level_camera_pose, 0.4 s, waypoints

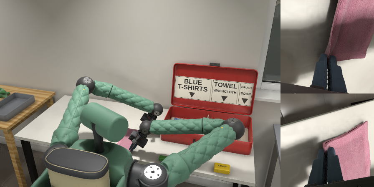R -85 1115 1451, -48 86 16, -82 -50 27, 4. L -12 1116 1671, -48 87 16, -82 -50 27, 4. Base. Camera 1146, -1 44 90, 100 3 0
R479779613452586516418450527004 L497779668452587516418450527004 B500500500

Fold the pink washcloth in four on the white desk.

R478779613452586516418449527000 L497779668452586516418450527000
